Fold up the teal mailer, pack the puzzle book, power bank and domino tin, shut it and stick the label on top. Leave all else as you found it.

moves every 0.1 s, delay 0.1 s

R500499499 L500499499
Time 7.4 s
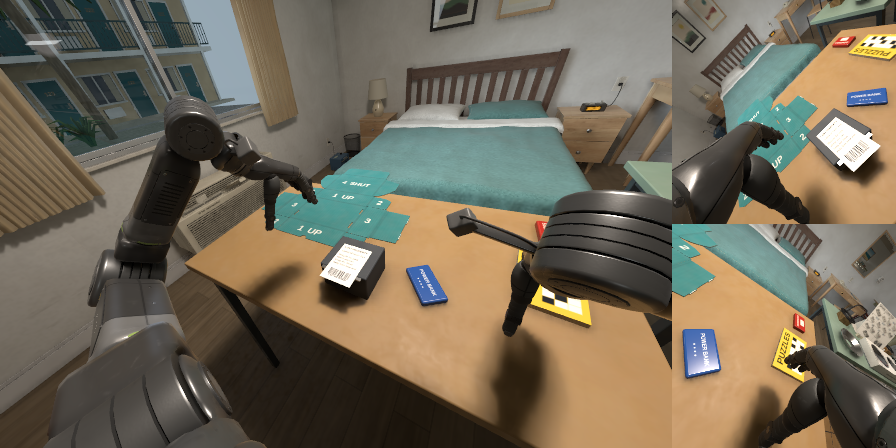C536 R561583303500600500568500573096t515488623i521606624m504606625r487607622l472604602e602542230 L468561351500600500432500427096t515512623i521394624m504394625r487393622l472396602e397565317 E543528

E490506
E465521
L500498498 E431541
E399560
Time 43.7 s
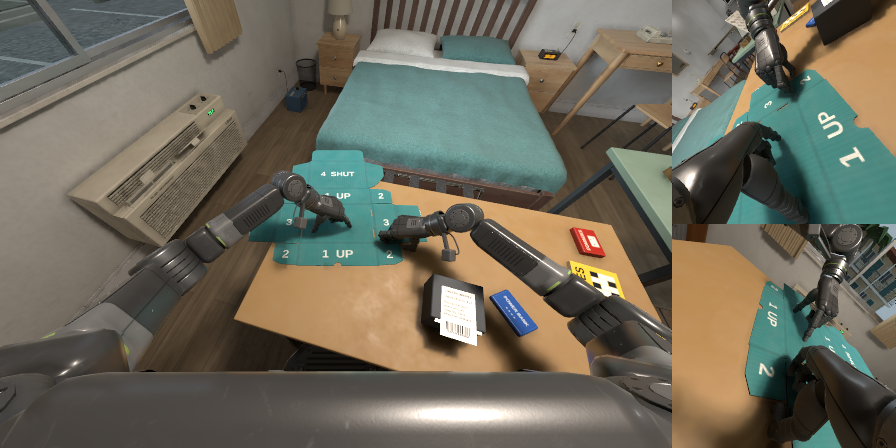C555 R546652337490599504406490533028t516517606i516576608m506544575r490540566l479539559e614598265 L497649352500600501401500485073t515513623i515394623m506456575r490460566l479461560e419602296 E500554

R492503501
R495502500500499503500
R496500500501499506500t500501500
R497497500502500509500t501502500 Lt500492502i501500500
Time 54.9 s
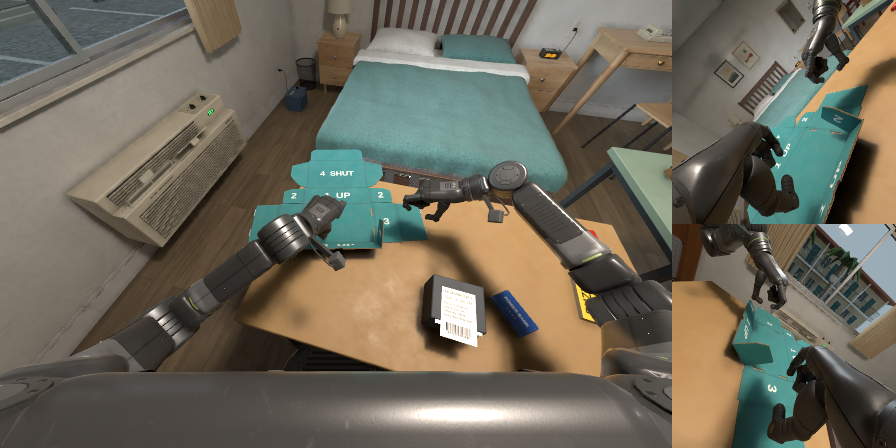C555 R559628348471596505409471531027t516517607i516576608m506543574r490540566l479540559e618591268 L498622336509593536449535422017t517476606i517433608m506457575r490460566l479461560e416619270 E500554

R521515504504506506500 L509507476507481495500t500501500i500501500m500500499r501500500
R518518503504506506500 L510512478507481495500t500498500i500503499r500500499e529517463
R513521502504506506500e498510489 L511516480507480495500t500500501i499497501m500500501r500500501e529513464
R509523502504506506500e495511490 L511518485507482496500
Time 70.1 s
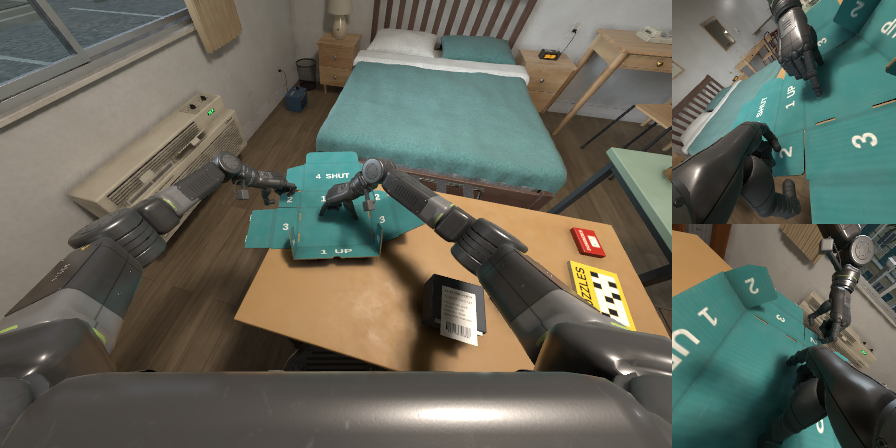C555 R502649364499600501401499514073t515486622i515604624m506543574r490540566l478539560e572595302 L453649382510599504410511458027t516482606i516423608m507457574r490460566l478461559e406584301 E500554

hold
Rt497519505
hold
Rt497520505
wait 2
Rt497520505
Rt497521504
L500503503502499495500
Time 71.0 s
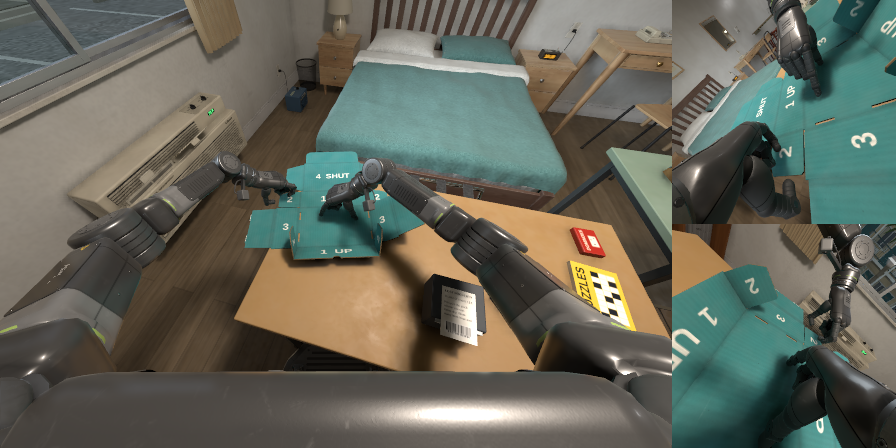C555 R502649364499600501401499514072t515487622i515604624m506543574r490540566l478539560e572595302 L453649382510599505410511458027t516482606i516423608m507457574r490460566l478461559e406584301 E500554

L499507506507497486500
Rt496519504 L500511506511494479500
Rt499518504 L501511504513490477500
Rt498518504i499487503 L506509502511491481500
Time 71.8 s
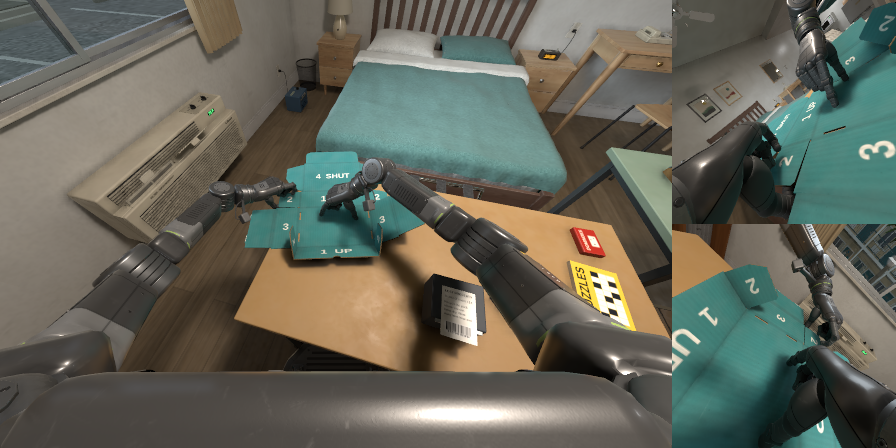C555 R502649364499600500401499514072t515487623i515604624m506543574r490540566l478539560e572595303 L458651385544586527427551456027t516482606i516423608m507457574r490460566l478461559e408599292 E500554

L506476500501508498500
Rt497521504i500487503 L511474501500507499500e494487507
L516473501t499500500
L521476503
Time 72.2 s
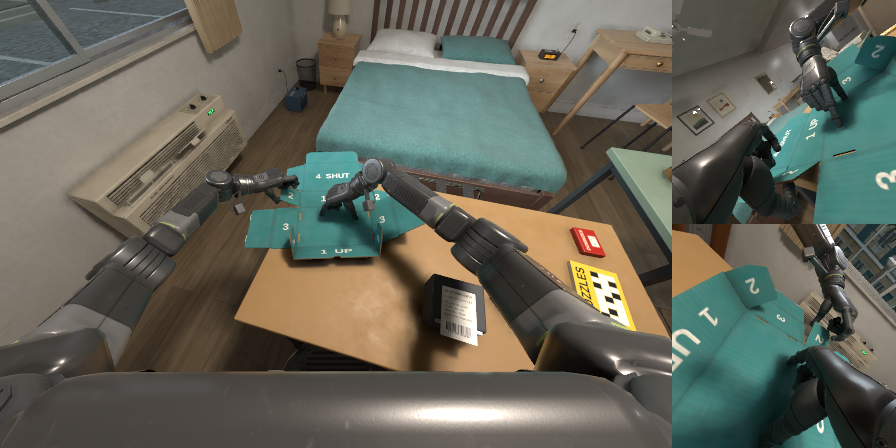C555 R502649364499600501401499514072t514487623i515604624m506543574r490540566l478539560e572595303 L462641384548584523424554463028t517483607i516423608m507457574r490460566l478461559e407596294 E500554

L525480506
L530487508499500501500
Rt497522504 L534493508499500502500
L534502508497500506500
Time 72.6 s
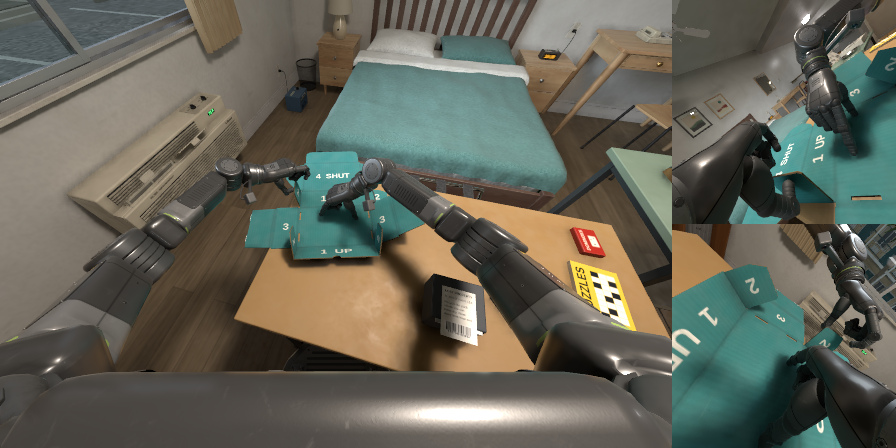C555 R502649364499600501401499514072t514487623i515604624m506543574r490540566l478539560e573595303 L473634386547585522423552463028t516483607i516423608m507457574r490460566l478461559e407593297 E500554

L532511508494500512500
L529518508492500516500t500499500
Rt498522504 L524522506492500516500e527482521
L519523504493498515500t501499500
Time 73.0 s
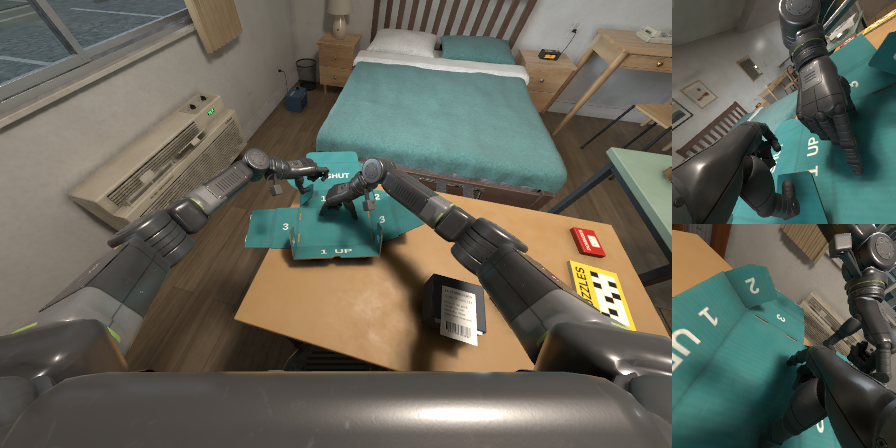C555 R502649364499600501401499514072t515487623i515604624m506543574r490540566l478539560e572595303 L485639388532594515416535460027t515483607i516423608m507457574r490460566l478461559e416589304 E500554

L514523504493494513500
L510521504495492509500
L505515503498493504500
Rt497520504 L501494498500499502500
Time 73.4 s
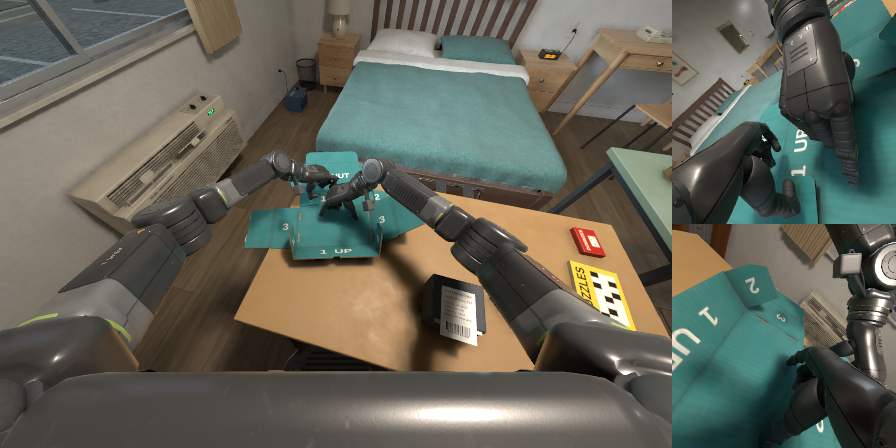C555 R502649364499600500401499514072t515487623i515605624m506543574r490540566l478539560e572595303 L490648388515598508415518451027t516482607i516423608m507457574r490460566l478461559e426584309 E500554

L496465492499506503500
Rt497519504 L489448484498510504500e467469502
Rt497518504 L481448475498511504500t500501500e459468497
L472461465497511504500
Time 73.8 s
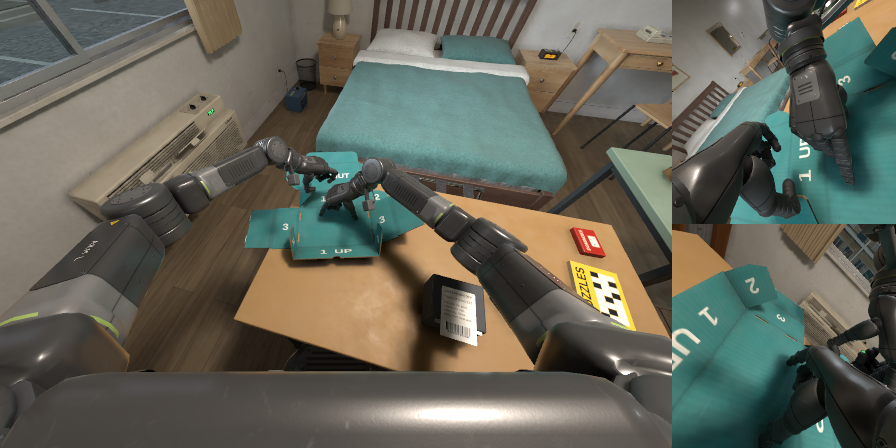C555 R502649364499600500401499514072t515487623i515604624m506543574r490540566l478539560e572595303 L487634383511599506410513458027t516482607i516423608m507457574r490460566l478461559e418578310 E500554

Rt497517504 L464477458497511504500
L470491466497509503500
L485497484
L497500497
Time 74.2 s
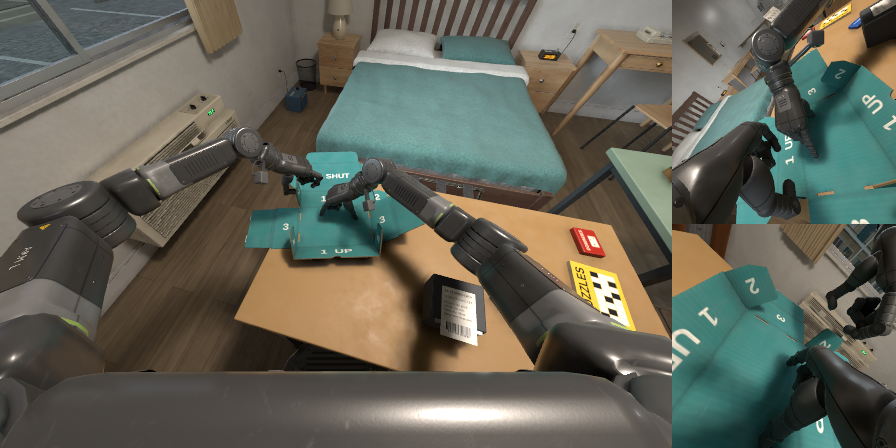C555 R502649364499600501401499514072t515487623i515604624m506543574r490540566l478539560e573595303 L475625369507600503405508469028t516483607i516423608m507457574r490460566l478461559e401570304 E500554

hold
hold
Rt497517504
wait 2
L500501501
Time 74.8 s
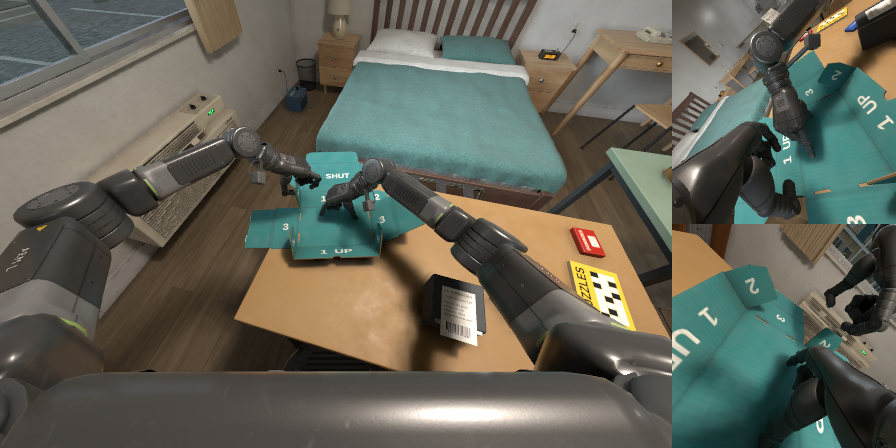C555 R502649364499600501401499514072t515487623i515604624m506543574r490540566l478539560e572595303 L475625368507600502405507470028t516483607i516423608m507457574r490460566l478461559e400570304 E500554

hold
L499501502
hold
hold
Rt498517504
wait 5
R503501499 Lt499505505i499495505
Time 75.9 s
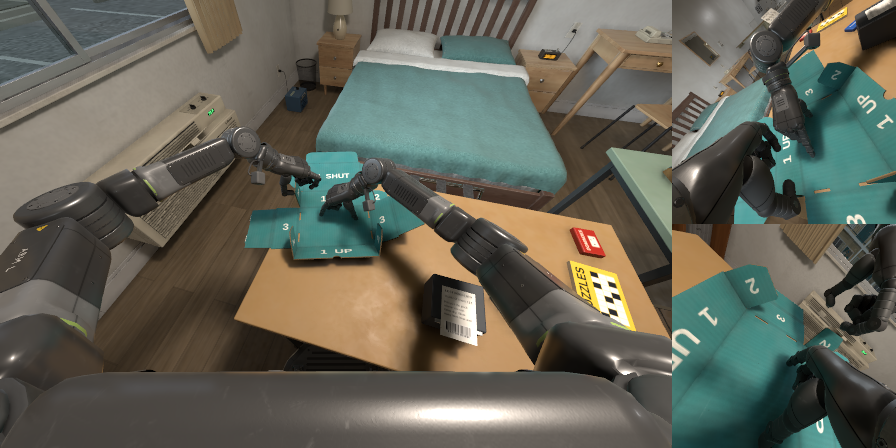C555 R502649364499600501401499514072t515487623i515604624m506543574r490540566l478539560e572595303 L475625368507600502405507470028t516483607i516423608m507457574r490460566l478461559e400571303 E500554

R504486500t499513503i500485503 L502501501t499510512i499489514
R508473501500502500500t501509501i501487501e515489503 L507501497502501501500t499513516i499485517
R513464503501504501500t502504499i500492494e519486503 L514500492504502502500t498517512i500484511
R520467508500504502500t501505497i500495490e516486503 L517499488504502503500t500518506i500485503
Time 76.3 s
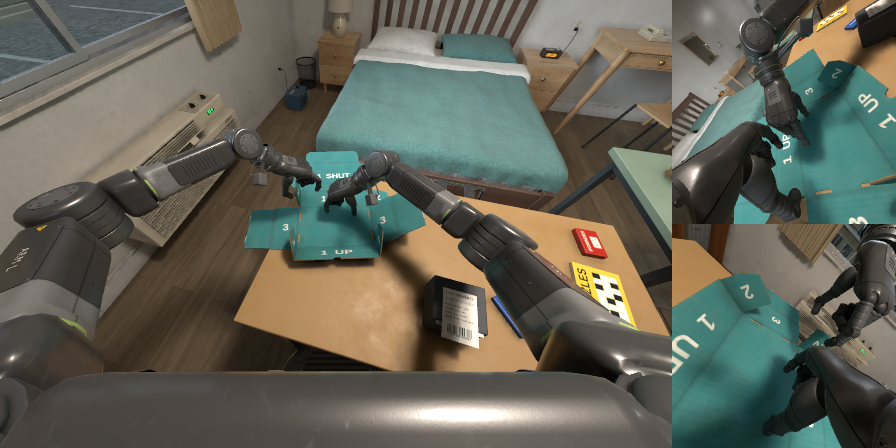C555 R504642363500600500401500516051t514500625i515588626m506543574r490540566l478539560e576592301 L477625366506600503405507471047t515494621i515409624m507457574r490460566l478461559e400570302 E500554

R523472517500504502500t500507492i500492483 L518500488504502503500t501515501i501488499
R524476523500504502500t500510485i501492486 L517502491504501502500t501509499
R523476525501504502500t501510484i500498492 L518504491504502502500i502495499
R524477525501504502500t500505491i500498497 L516504492504502502500i500499500e506497505
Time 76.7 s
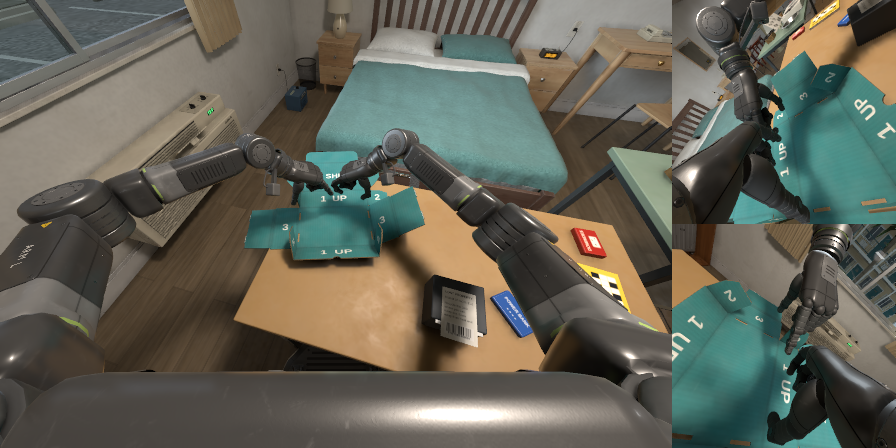C555 R513630371497600501402497522034t515511615i516578609m506543574r490540566l478539560e580587304 L483626363503600509404505473071t516511623i515395624m507457574r490460566l478461559e401570303 E500554

R525479524500504501500t500503496i500501500 L516506492504502502500
R528485523500505501500t500509499i501491497m500500499r500500499l500501498 L515508494504501502500
R530494521501505502500t500502498i500499500m500500501r500499500l500500499 L514511495504502502500
R531507517501504502500t501505498i501494498m500500499r500500499 L512513496504502502500
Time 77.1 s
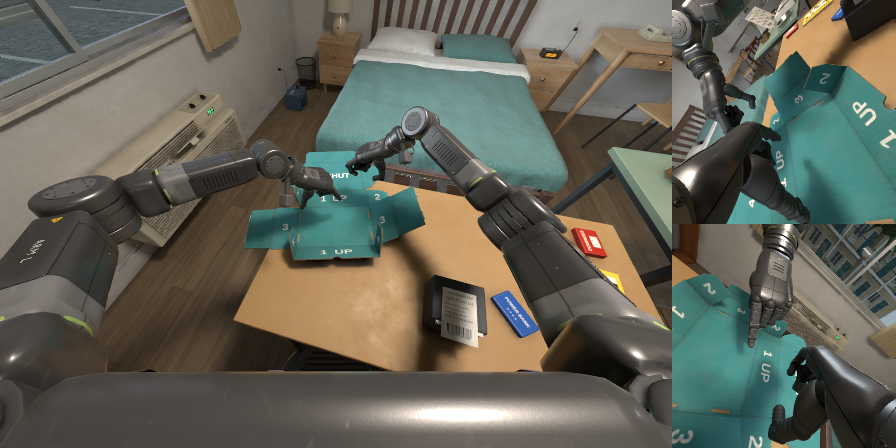C555 R524623381495600501404495528025t516519608i517574607m506543573r490540566l478539559e581581306 L490629361500599515403504476072t516512623i515394624m507457574r490460566l478461559e404569305 E500554

R530518513501505501500t500498499i499503501m500500501r500500501 L511514497504502503500
R529525511501510501500 L509515499504501502500
R529528511501515501500t500498500 L508515500504501502500
R525530510501519502500 L506516500503501502500
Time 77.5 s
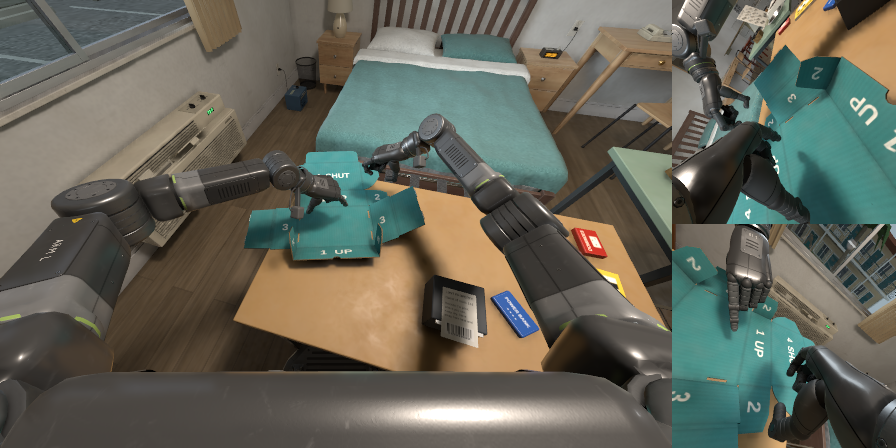C555 R537631387492600503408492539026t516518607i516575607m506543574r490540566l478539559e582582305 L494636360497598520402502479072t516512623i515394624m507457574r490460566l478461559e407572306 E500554

R521532508501520501500i500501500 L506515500503501502500
R516536506501521501500 L506516501502501501500
R511535504501520500500e503514490 L506516501
R505522501501513500500 L503516500
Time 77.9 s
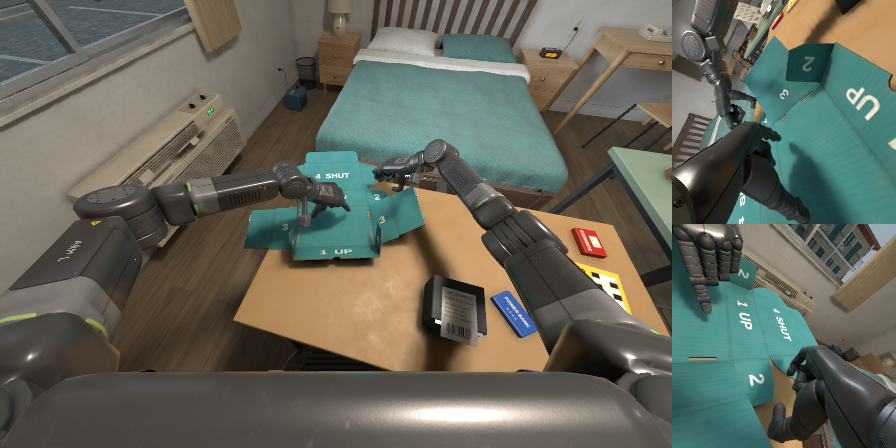C555 R545646391492599506424490564027t516518607i516576608m506543574r490540566l478539559e584588301 L496643361495597524402500480072t516512623i515394624m507457574r490460566l478461559e411575307 E500554

R501506500 L501515499
L499517499
L500519499
L498515499
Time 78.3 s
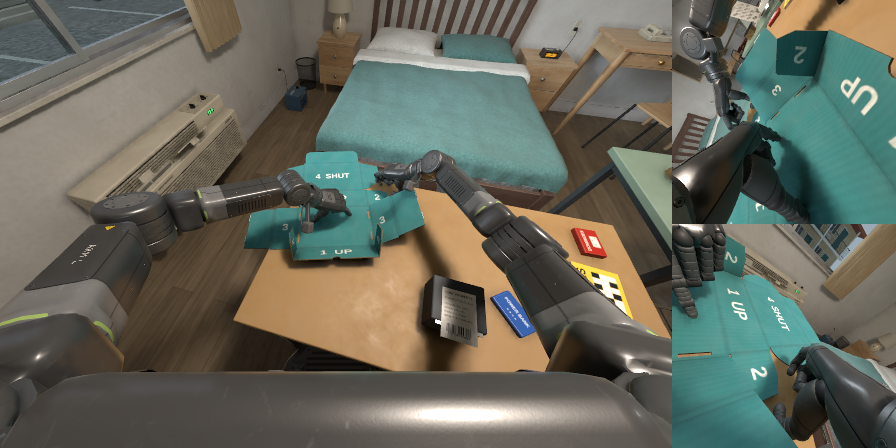C555 R546649392492599507429489570027t516518607i516576608m506543574r490540566l478539559e585591299 L498649362496597524402501480074t515514622i515395624m507457574r490460566l478461559e413579307 E500554

L497515499
Lt501496502
Lt502495502i503499500
Lt502494502
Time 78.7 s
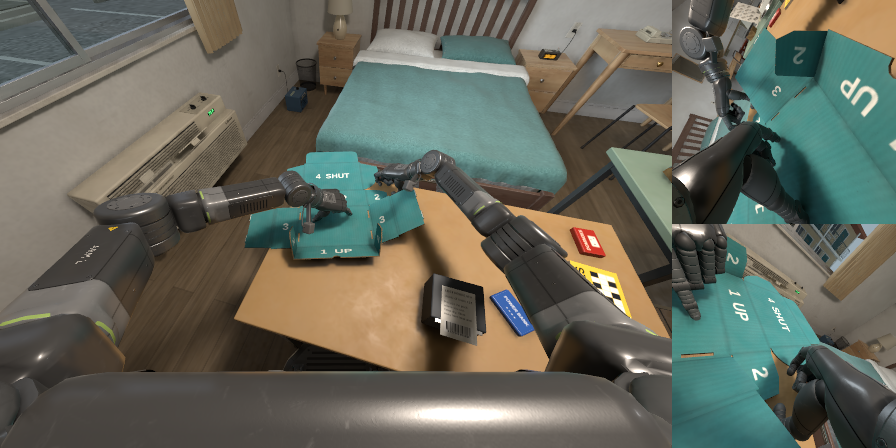C555 R546649393493599508429489569027t516518607i516576608m506543574r490540566l478539559e585591300 L498649363497597525402502480075t513516622i513395624m507457574r490460566l478461559e414580308 E500554

Lt503493502
R501501501 Lt503493503i503499500
Lt503492503i503499500
Lt503491503i503499500
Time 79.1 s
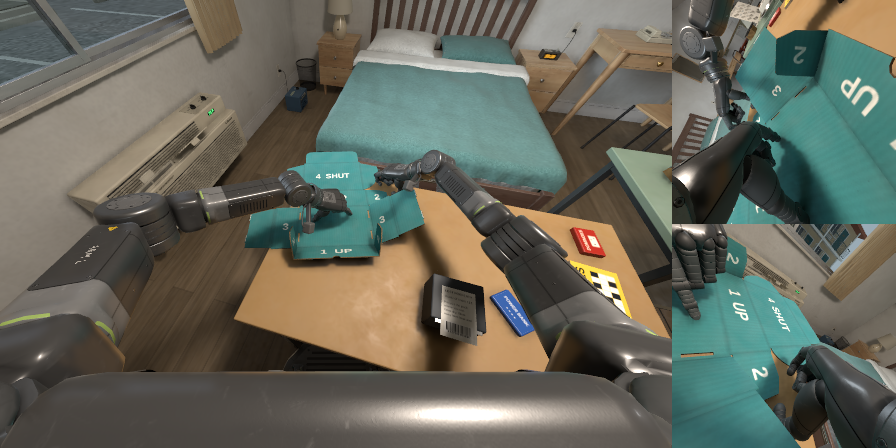C555 R546649393493599508429489569027t516518607i516576608m506543574r490540566l478539559e585591300 L498649363496597525402501480075t514516622i514395624m507457574r490460566l478461559e414580308 E500554

Lt503490503i504499500
hold
Lt504489504
hold
L497515498t504488504i504500500
Lt503488504
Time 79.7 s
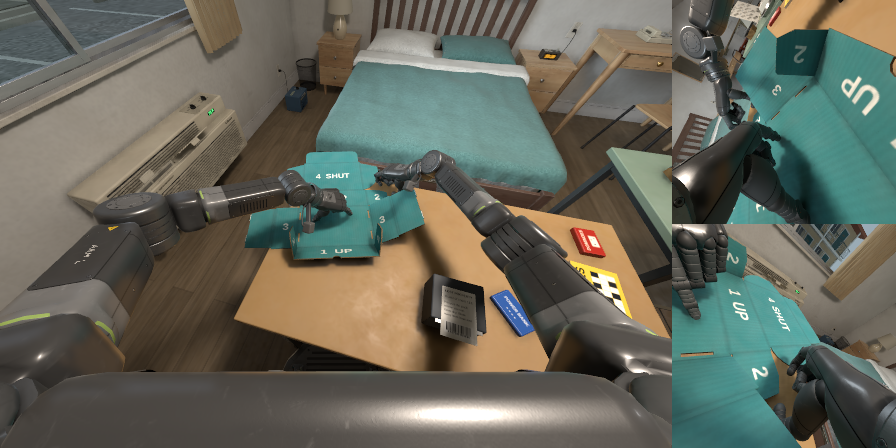C555 R546649392493599508429489569027t516518607i516576608m506543574r490540566l478539559e585591300 L498649363496597525402501480075t515515622i515393623m507457574r490460566l478461559e414580308 E500554

Lt503487504i503502501
Li503504502
R499505502499502500500 Li503505502
R497511503499505501500 Lt503487504i503507502
R494512502499505501500 Li503508503
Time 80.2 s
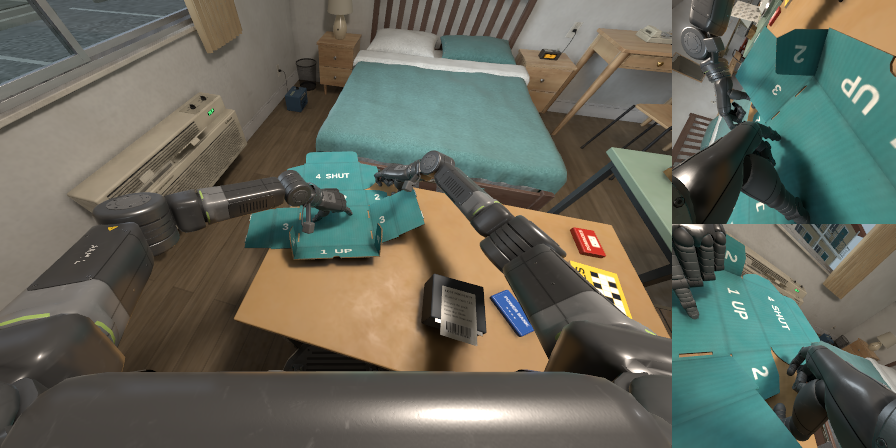C555 R546651393493599507430490571027t516518607i516576608m506543574r490540566l478539559e585591301 L498649363496597525402501480074t515514622i515393623m507457574r490460566l478461559e414580307 E500554

R491507501 Lt503486504i503509503
R490505500 Lt504486504i504511503
R491505500 Lt504485504i503512503
R494504500501498501500t502499500 Li503513504
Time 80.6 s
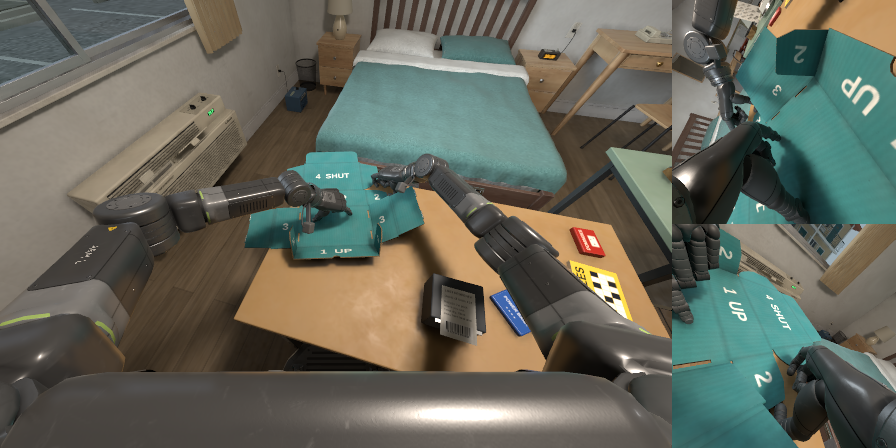C555 R543652393492599507433490573027t514518606i516576608m506543574r490540566l478539559e582592301 L498649363496597525402501480074t515515622i515394623m507457574r490460566l478461559e414580308 E500554

R494502500502496503500 Lt504484505i503514504
R495499499504494505500t504500500 Lt504483505
R495496498506492507500 Lt504482505
R495493497509491511500t505500500 Lt504481505
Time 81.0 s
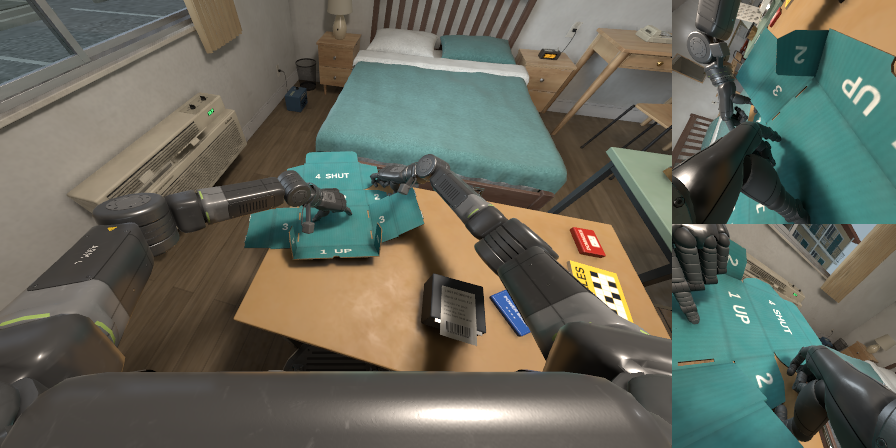C555 R543651393488599510429484568028t513517607i516576608m506543574r490540566l478539559e582593300 L498649363497597525402502480074t515515622i515395624m507457574r490460566l478461559e414580307 E500554

R496490497512492515500t506501499
R496487497513494517500 Lt504481505
R496486498513496517500t506502499 Lt504480505
R493485498510497513500t507501499
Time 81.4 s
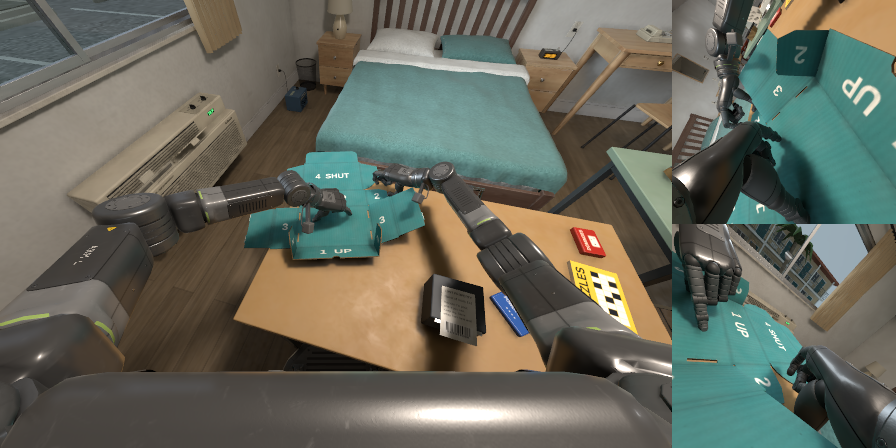C555 R542647392467591524428459556028t514517607i516576608m506543574r490540566l478539559e584598295 L498649363497597525402502480074t515515622i515395624m507457574r490460566l478461559e413580307 E500554

R490485498506496509500t506501499 Lt505479505
R485484498503494505500t506501499
R481484498501492502500 Lt505478505
R476485498500491501500t506500500
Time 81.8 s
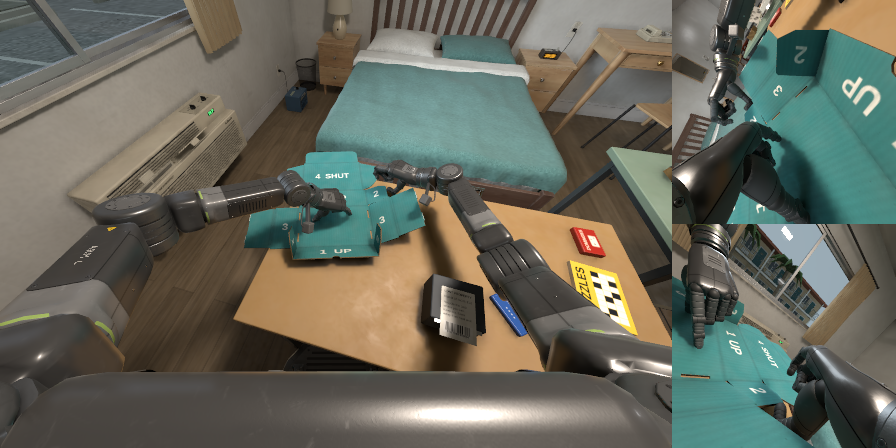C555 R539640392456585529429447548026t516519606i516576608m506543574r490540566l478539559e584600294 L498649363496597525402502480074t515515622i515395624m507457574r490460566l478461559e413580307 E500554

R474489498499492501500t506499500 Lt505477505
R471493497500493500500t505497501 Li504514504
R469497497500493500500 Lt505477505
R466502497500494499500t504496501 Lt505476505
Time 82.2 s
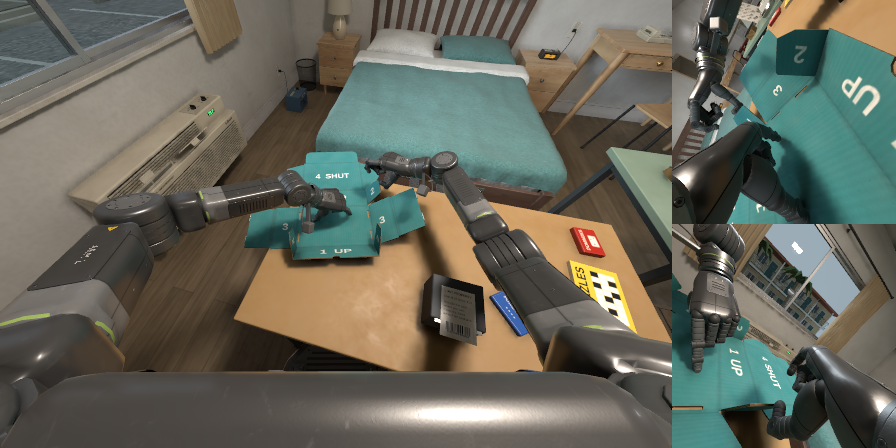C555 R531632391453585524425447539024t518520605i516576608m506543574r490540566l478539559e582597298 L498649363496597525402501480073t515514622i515395624m507457574r490460566l478461559e414580308 E500554

R465508497499496498500t503495501
R465513498497498494500t501493501e486499506
R468511502495501489500t499497501e487491510 Lt505476505
R472516502494504485500t498498500
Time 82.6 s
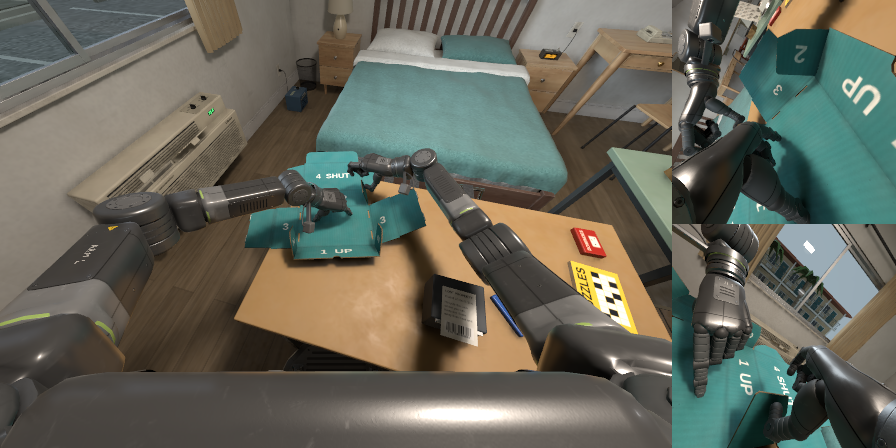C555 R517635390458589519419454537029t521516607i516576608m506543574r490540566l478539559e576596300 L498648363496597525402501480073t515513623i516394624m507457574r490460566l478461559e414580307 E500554

R476521502493507484500t497499500
R481523503492511485500t497500500 Li502514504
R487522505493514488500t497501499
R492519504495513492500
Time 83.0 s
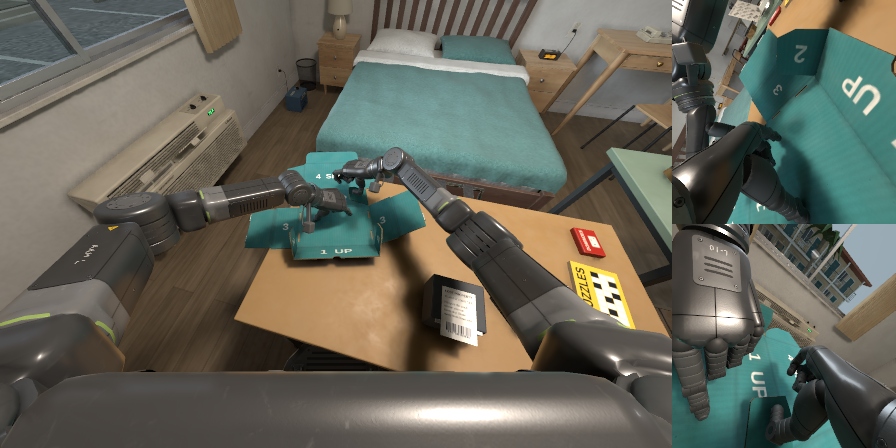C555 R509644390480597512417477551030t518515607i516576608m506543574r490540566l478539559e570592304 L498649363496597525402501480073t515513623i516394624m507457574r490460566l478461559e415580308 E500554

R495514503498509496500t498500500
R499494500499498497500t500505500i501495500
R503467496498484495500
R514451499497482494500i500495500 Lt504477505
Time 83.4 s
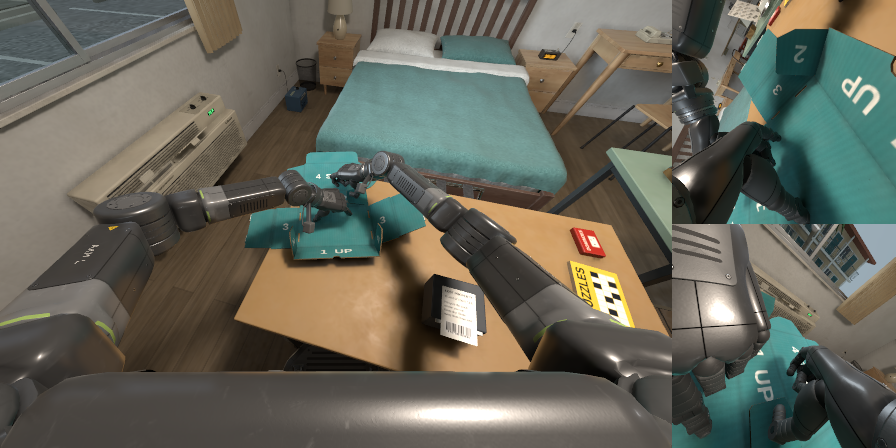C555 R508646390488599509418485556026t516518607i517574608m506543574r490540566l478539559e567592306 L498649363495597525402501480073t515513623i516394624m507457574r490460566l478461559e415580308 E500554

R529454506496491494500t501503499i500496500
R546472510495499493500t501502499
R556491511495502493500t500502500 Lt504478505
R545503508496502496500t500502500
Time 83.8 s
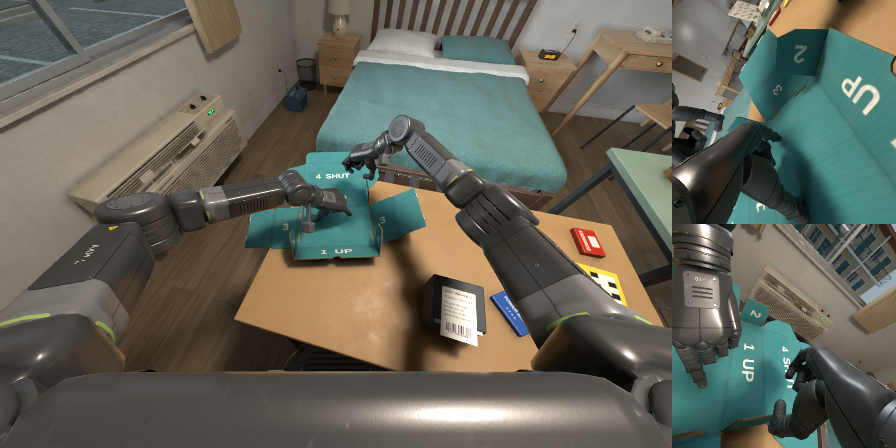C555 R522630392497600503411497546019t517522606i517569608m506543574r490540566l478539559e571581310 L498649363496597525402501480072t515513623i516395624m507457574r490460566l478461559e415580308 E500554

R523503504t500501500i501498500r500500499
R505501501499500499500t500505498i501494498m500500497r500500497l501501498 Li502514503
R500500501t500501500i500499500m499500500r499500500l501500500
Ri499502501m500500501r500500501
